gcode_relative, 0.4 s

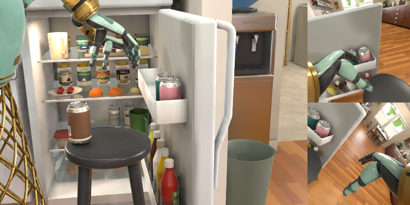R 390 -201 956, 0 0 -100, 100 0 0, 81, tips 13 -10 103, 18 89 104, 3 90 105. L 406 99 891, 11 -54 -84, -98 -22 1, 81, tips 12 8 104, 17 -87 105, 3 -87 105. Camera 391 -1070 1110, 10 95 -28, 99 -11 -2

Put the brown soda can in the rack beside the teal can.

T2 G91 G1 X-39.6 Y-23.3 Z-19.5 A-1.1 B-0.6 C-15.6 S80.6
